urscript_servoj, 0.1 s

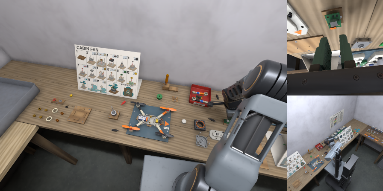R joints 23 38 108 -43 33 -73, 459 -246 80, -2 -39 -92, 100 -6 0, 19. Torso joints 527. Base. Head 8 52. Camera 14 177 748, 61 9 -79, 14 -99 0
servoj([0.4029, 0.6695, 1.8883, -0.7542, 0.5712, -1.2707])
rq_move(204)
set_torso([0.527])
set_base([0.000, 0.000, 0.0000])
set_head([0.1413, 0.9078])

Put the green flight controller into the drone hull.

servoj([0.4139, 0.6899, 1.8748, -0.7636, 0.5640, -1.2695])
set_base([0.000, 0.000, 0.0001])
